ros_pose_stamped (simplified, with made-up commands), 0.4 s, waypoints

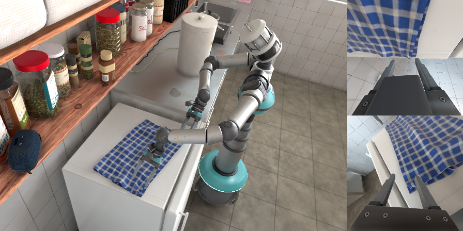R 288 321 905, 14 69 -71, 75 -54 -38, 56. L 375 680 909, 19 52 -83, -98 6 -19, 56. Camera 116 1299 1926, 18 -72 -67, -93 -35 12
right_pose: {position: {x: 0.2882, y: 0.3214, z: 0.9054}, orientation: {x: -0.850, y: -0.362, z: -0.218, w: 0.315}}
right_gripper: {position: 0.0556}
left_pose: {position: {x: 0.3754, y: 0.6802, z: 0.9090}, orientation: {x: -0.674, y: 0.679, z: 0.124, w: 0.263}}
left_gripper: {position: 0.0564}

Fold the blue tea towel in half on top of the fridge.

right_pose: {position: {x: 0.2877, y: 0.3217, z: 0.9060}, orientation: {x: -0.716, y: -0.581, z: -0.299, w: 0.245}}
left_pose: {position: {x: 0.3747, y: 0.6810, z: 0.9093}, orientation: {x: -0.602, y: 0.744, z: 0.150, w: 0.247}}
